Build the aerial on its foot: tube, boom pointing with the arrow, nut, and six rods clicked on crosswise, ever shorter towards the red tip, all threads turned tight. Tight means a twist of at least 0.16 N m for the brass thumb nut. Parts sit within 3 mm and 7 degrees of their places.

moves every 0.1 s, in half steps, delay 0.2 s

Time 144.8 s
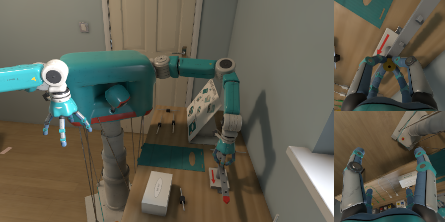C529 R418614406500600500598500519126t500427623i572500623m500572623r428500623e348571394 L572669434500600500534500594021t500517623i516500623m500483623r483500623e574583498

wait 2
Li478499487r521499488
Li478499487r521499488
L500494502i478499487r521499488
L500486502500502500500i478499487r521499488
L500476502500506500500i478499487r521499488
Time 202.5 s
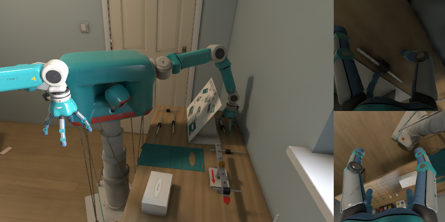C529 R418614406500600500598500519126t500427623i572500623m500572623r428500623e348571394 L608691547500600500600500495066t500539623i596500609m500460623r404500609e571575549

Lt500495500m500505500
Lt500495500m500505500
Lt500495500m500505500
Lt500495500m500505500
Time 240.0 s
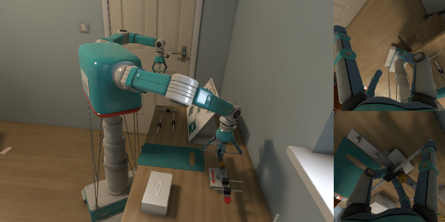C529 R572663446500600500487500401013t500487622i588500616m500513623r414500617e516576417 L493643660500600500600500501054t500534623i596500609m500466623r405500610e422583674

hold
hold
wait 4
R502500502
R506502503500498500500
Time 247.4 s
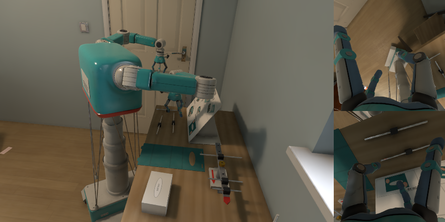C529 R519660537500600500589500545053t500466623i595500610m500533623r404500609e546594471 L493643660500600500600500501054t500534623i596500609m500466623r405500610e422583674

R494532610502426498500
R496532609500428498500
R494532607500436498500
R495534605502448500500
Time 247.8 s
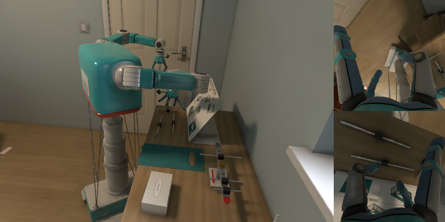C529 R517667561500600500550500586054t500466623i595500610m500533623r404500609e543599496 L493643660500600500600500501054t500534623i596500609m500466623r405500610e422583674

R496532595502464500500
R498530583502476498500
R499526567502486498500
R498524550502494498500
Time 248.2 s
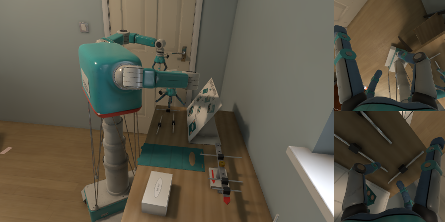C529 R515675584499600500513500599054t500466623i595500610m500533623r404500609e534605517 L493643660500600500600500501054t500534623i596500609m500466623r405500610e422583674

R499518532
R499512516
R499506506500500500500
hold
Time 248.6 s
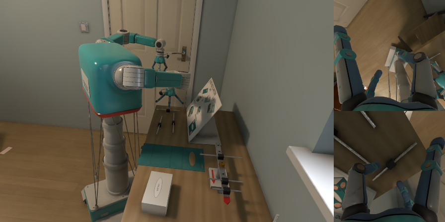C529 R515681596500600500506500600054t500466623i595500610m500533623r404500609e525609527 L493643660500600500600500501054t500534623i596500609m500466623r405500610e422583674

hold
hold
hold
R494506497t500505500i501500499m500495500
R491514494500502500500e498502502
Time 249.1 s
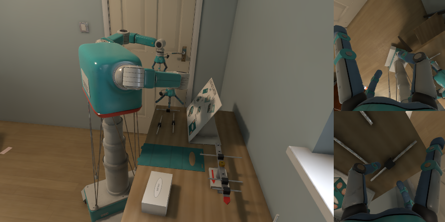C529 R515682597500600500506500600054t500466623i595500610m500533623r404500609e524609528 L493643660500600500600500501054t500534623i596500609m500466623r405500610e422583674

R490516496t500505500m500495500
R492516499t500505500i502500498m500495500
R496518497t500505500m500495500
R498516500t500505500m500495500
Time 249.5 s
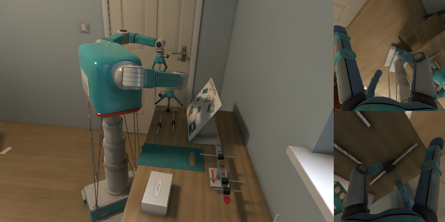C529 R514685596500600500507500600043t500472623i594500610m500529623r404500609e524610528 L493643660500600500600500501054t500534623i596500609m500466623r405500610e422583674

R500514500t500505500m500495500
R498514500t500505500m500495500
R498512500t500505500m500495500
R498508500t500505500m500495500
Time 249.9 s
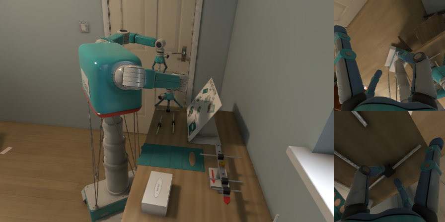C529 R514690596500600500507500600032t500478623i594500611m500523623r404500609e522613528 L493643660500600500600500501054t500534623i596500609m500466623r405500610e422583674

Rt500505500m500495500
R500498498t500505500m500495500
Rt500505500m500495500
Rt500505500m500494500
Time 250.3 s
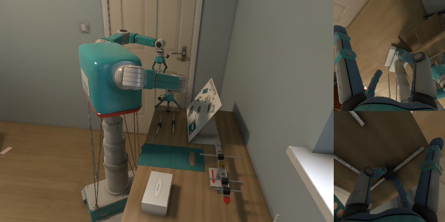C529 R513692596500600500507500600020t500484623i594500611m500518623r404500609e521614529 L493643660500600500600500501054t500534623i596500609m500466623r405500610e422583674

R498498500t500512493i501500499m500481489r501500501
Rt500523483i499500501m500466473r503500503
Rt500531472i496500503m500458456r505500505
Ri495500504m500460459r506500505
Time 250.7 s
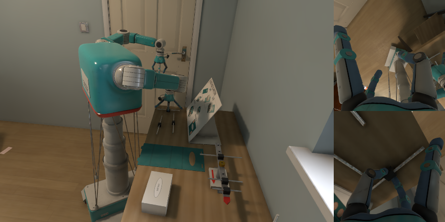C529 R514692596500600500507500600014t500487623i594500611m500515623r404500609e522614528 L493643660500600500600500501054t500534623i596500609m500466623r405500610e422583674

R498494500t500531474i494500504m500459459r507500505
R498484500t500530475i495500504r505500504
R499472494t500529476i494500504r504500503
R504460476
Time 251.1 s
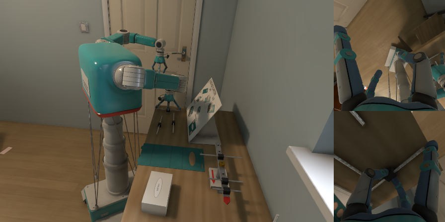C529 R514691596500600500507500600013t500488622i588500615m500514623r413500616e521614528 L493643660500600500600500501054t500534623i596500609m500466623r405500610e422583674

R508452453500502500500
R513448425
R516448403e565458414
R516450393i497500502
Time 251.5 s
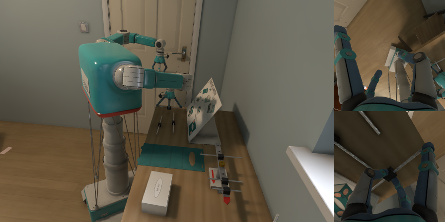C529 R515682589500600501508499600013t500488622i585500617m500514623r414500617e528610523 L493643660500600500600500501054t500534623i596500609m500466623r405500610e422583674

R516452391
R517452389
R517456387
R517456387
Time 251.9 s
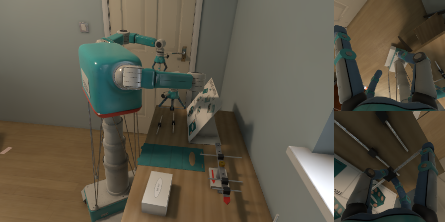C529 R520672566501600501508499600013t500488622i585500618m500514623r414500617e541601503 L493643660500600500600500501054t500534623i596500609m500466623r405500610e422583674

R517458389
R521460390e501454385
R523460388
R525462389500502502500
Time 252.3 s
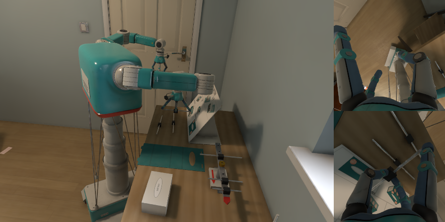C529 R524663541500600501508499600013t500488622i585500618m500514623r414500617e546593478 L493643660500600500600500501054t500534623i596500609m500466623r405500610e422583674

R527468389
R529470387
R531472388
R535476388
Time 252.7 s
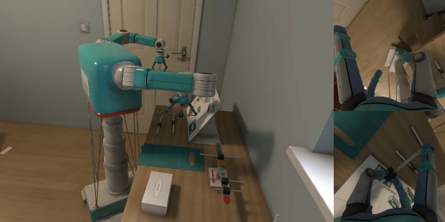C529 R530656517500600501508499600013t500488622i585500618m500514623r414500617e542584451 L493643660500600500600500501054t500534623i596500609m500466623r405500610e422583674

R537478389
R539482389
R541484389
R545488390
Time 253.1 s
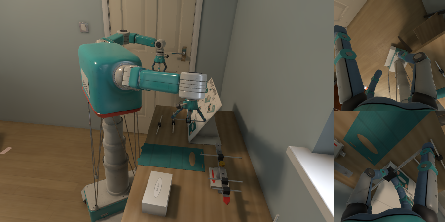C529 R538651492500600501508499600013t500488622i585500618m500514623r414500617e527575427 L493643660500600500600500501054t500534623i596500609m500466623r405500610e422583674

R547492390
R547494390498502500500
R549496391
R551500391500500498500
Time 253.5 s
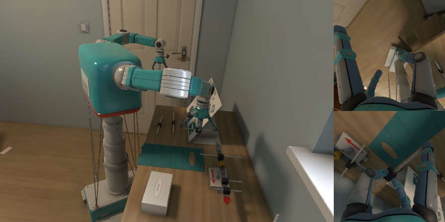C529 R549649468499600501509499600013t500488622i585500618m500514623r414500617e511569414 L493643660500600500600500501054t500534623i596500609m500466623r405500610e422583674

R549504393
R549508393
R548516395
R544528406
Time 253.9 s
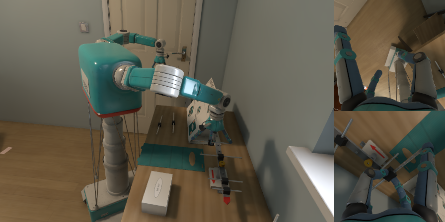C529 R560650444500600501509499600013t500488622i585500618m500514623r414500617e503566411 L493643660500600500600500501054t500534623i596500609m500466623r405500610e422583674

R538536419498500500500
R526542444i498500501m500458458
R514544466
R507534483
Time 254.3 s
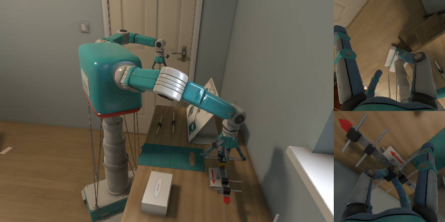C529 R570657424500600501509499600013t500488622i585500618m500514623r414500617e506569412 L493643660500600500600500501054t500534623i596500609m500466623r405500610e422583674

R501520494t500529477i497500502
R498508500
hold
hold
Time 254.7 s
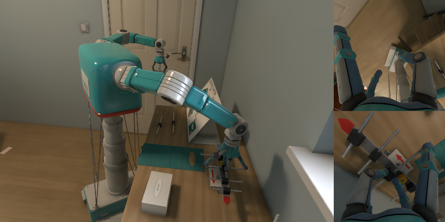C529 R571664421500600500509500600013t500488622i585500618m500514623r414500617e510573413 L493643660500600500600500501054t500534623i596500609m500466623r405500610e422583674

Ri498500501m500458457
hold
hold
Ri497500502
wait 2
R496502497
R494508497i499500501
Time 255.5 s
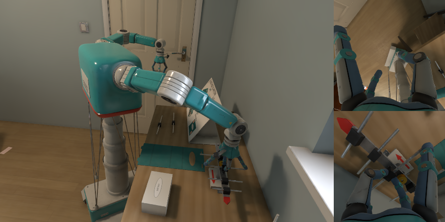C529 R571664421500600500509500600013t500488622i584500618m500514623r414500617e510573413 L493643660500600500600500501054t500534623i596500609m500466623r405500610e422583674

R494512499500502500500
R496512499
R498510500i499500500
R498510500
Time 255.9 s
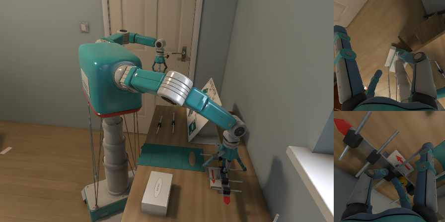C529 R570666421500600500510500599013t500488622i585500618m500514623r414500617e510573413 L493643660500600500600500501054t500534623i596500609m500466623r405500610e422583674

R498510500
R498506498i496500502
R500502498i494500503
hold
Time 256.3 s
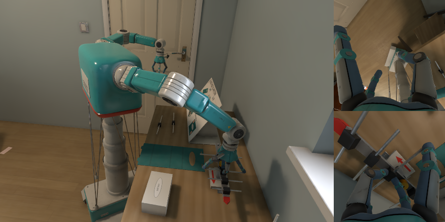C529 R570669421500600500510500599013t500488622i585500617m500514623r414500617e511574413 L493643660500600500600500501054t500534623i596500609m500466623r405500610e422583674

Ri494500503
hold
R498500500i494500503
hold
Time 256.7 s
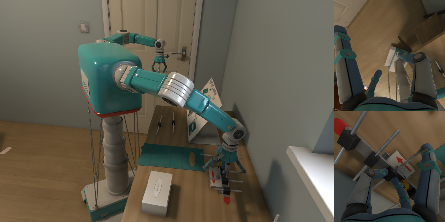C529 R571669421500600500510500599013t500488622i582500618m500514623r414500617e512575413 L493643660500600500600500501054t500534623i596500609m500466623r405500610e422583674

R498504500
R498508500
R498512500
R498516500
R498520500
R498524500
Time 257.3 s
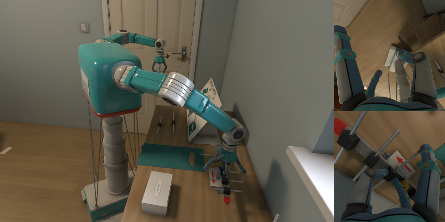C529 R571669421500600500510500599013t500488622i582500619m500514622r413500616e512575413 L493643660500600500600500501054t500534623i596500609m500466623r405500610e422583674

R498528500t500530475m500459460
R498532500
R502500498500500500500
R500500500500500500500i494500503
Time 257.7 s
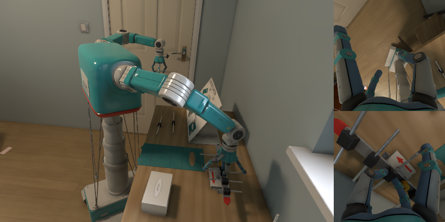C529 R571670421501600500510500599012t500488622i583500618m500514622r412500616e512575413 L492643660500600500600500501054t500534623i596500609m500466623r405500610e422583674

hold
R498504500
hold
hold
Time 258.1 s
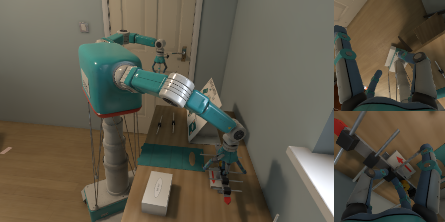C529 R571669421500600500510500599013t500488622i582500618m500514622r413500616e512575413 L493643660500600500600500501054t500534623i596500609m500466623r405500610e422583674

R498500502500500500500
R498498502
R498496500
R498494500
hold
R500494500
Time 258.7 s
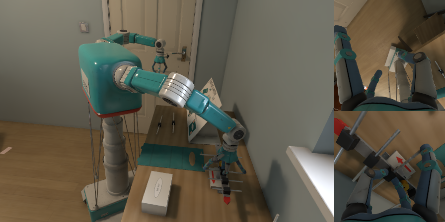C529 R570669421500600500510500599013t500488622i581500619m500514622r413500616e511575413 L493643660500600500600500501054t500534623i596500609m500466623r405500610e422583674

hold
hold
Rt500524483i497500502m500465472r501500500
R498494500t500509495i499500501m500486493
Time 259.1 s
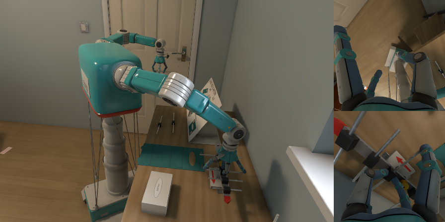C529 R570669421500600500510500599013t500488622i581500619m500514622r413500616e511575413 L493643660500600500600500501054t500534623i596500609m500466623r405500610e422583674

Rt500499500i499500500m500501500r499500500
R498492500t500498500i499500500m500502500
R500480500t500497499i499500500m500502499
R500466500t500497499i501500500m500503499
R497446506500498500500t500488501i508500496m500511500r495500496
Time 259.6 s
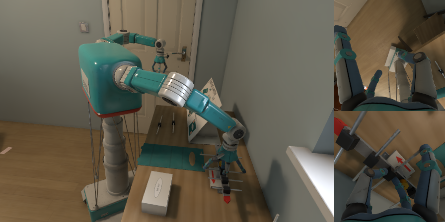C529 R570668421500600500510500599018t500486623i580500619m500517624r414500617e511574413 L493643660500600500600500501054t500534623i596500609m500466623r405500610e422583674

R493428515500496500500t500483501i511500493m500516500r493500495
R486426534500494500500i511500492r493500494
R479432555500490500500t500492500i508500494r495500496
R473446579500482500500m500504500r497500497
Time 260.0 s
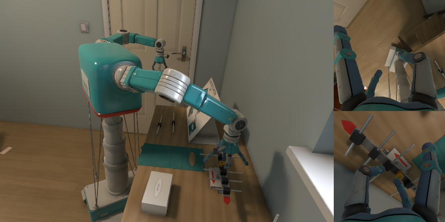C529 R570657423500600500509500600037t500475623i586500616m500525623r410500613e507570412 L493643660500600500600500501054t500534623i596500609m500466623r405500610e422583674

R466460596502474502500i503500498r498500498
R462474607502468502500t500499500i503500498
R461484611500462500500
R459492611500460500500
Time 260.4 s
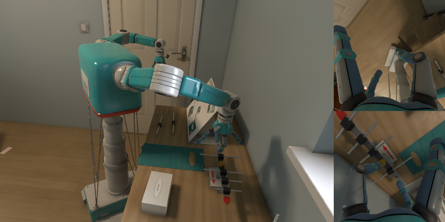C529 R564646439500600500496500600053t500467623i594500610m500533623r405500609e503566411 L493643660500600500600500501054t500534623i596500609m500466623r405500610e422583674

R457498610502462500500
R455504610502462500500
R451506607502462500500
R448508605500462500500e559524536
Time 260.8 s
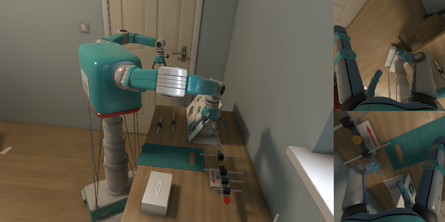C529 R555644464500600500467500594054t500466623i597500608m500533623r404500609e508568413 L493643660500600500600500501054t500534623i596500609m500466623r405500610e422583674

R446512604500460500500e565526546
R442516602502460500500
R439520599502462502500
R437522597500462500500
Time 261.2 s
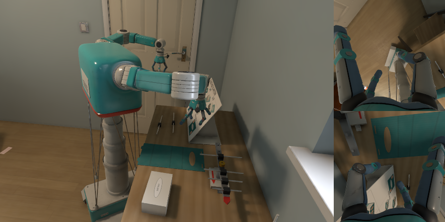C529 R544646487500600500440500580054t500466623i597500608m500533623r404500609e521574421 L493643660500600500600500501054t500534623i596500609m500466623r405500610e422583674

R435526595500462500500
R432528592500462500500
R430532588502462500500e550544610
R429536585502462500500e539548616
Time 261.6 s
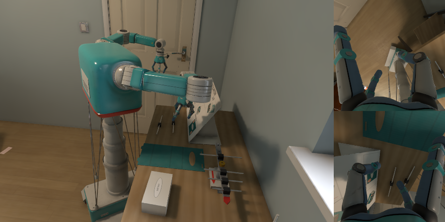C529 R530652509500600500419500559054t500466623i597500608m500533623r404500609e536584439 L493643660500600500600500501054t500534623i596500609m500466623r405500610e422583674

R429538585500462500500e530552621
R429544583500466500500
R432552578500470500500
R442556569502478500500
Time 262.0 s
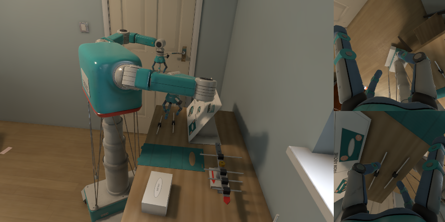C529 R514660528500600500406500534054t500466623i597500608m500533623r404500609e545594465 L493643660500600500600500501054t500534623i596500609m500466623r405500610e422583674

R452558555502486500500
R467556537502492500500
R480550521
R490536509
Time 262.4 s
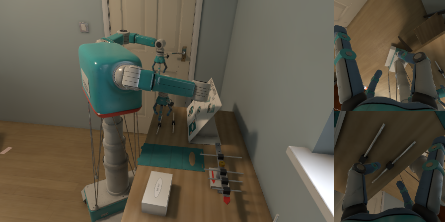C529 R502673544500600500401500517054t500466623i597500608m500533623r404500609e544607487 L493643660500600500600500501054t500534623i596500609m500466623r405500610e422583674

R496522501
R498508500500498500500
hold
hold
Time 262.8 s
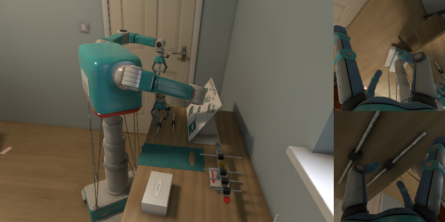C529 R499682547500600500401500515054t500466623i597500608m500533623r404500609e541613491 L493643660500600500600500501054t500534623i596500609m500466623r405500610e422583674

hold
hold
R500506498t500504500m500496500
R503514496500498498500
R501518496t500504500
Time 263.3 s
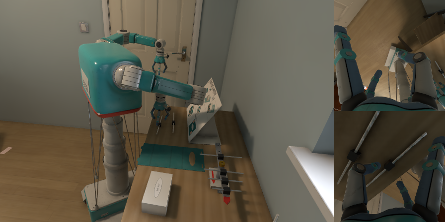C529 R499682547500600500401500514053t500466623i597500608m500533623r404500609e541613491 L493643660500600500600500501054t500534623i596500609m500466623r405500610e422583674

R500516498t500504500m500496500
R500516500t500504500m500496500
R498518500t500504500
R498518500t500504500m500496500
